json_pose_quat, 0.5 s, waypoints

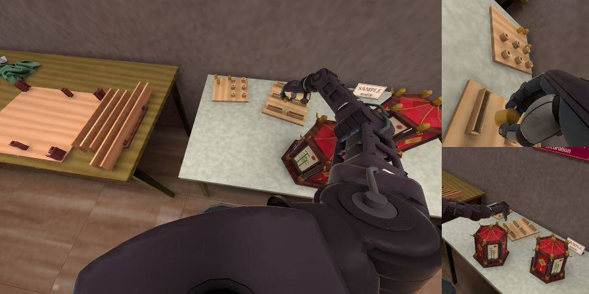R 588 -451 135, 14 -21 -97, 83 55 0, 14, tips 13 25 104, 20 53 105, 5 50 105, -8 36 47, -18 35 43. Base. Camera 115 -17 665, 46 -10 -88, -21 -98 0
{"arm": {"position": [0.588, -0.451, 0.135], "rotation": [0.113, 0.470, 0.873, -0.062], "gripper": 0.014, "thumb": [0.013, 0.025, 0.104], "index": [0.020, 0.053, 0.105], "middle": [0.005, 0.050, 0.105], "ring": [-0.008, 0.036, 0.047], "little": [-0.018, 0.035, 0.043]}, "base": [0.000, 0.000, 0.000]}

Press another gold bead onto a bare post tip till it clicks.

{"arm": {"position": [0.557, -0.438, 0.237], "rotation": [0.115, 0.431, 0.893, -0.053], "gripper": 0.000, "thumb": [0.013, 0.034, 0.102], "index": [0.019, 0.050, 0.104], "middle": [0.005, 0.045, 0.103], "ring": [-0.009, 0.035, 0.047]}}
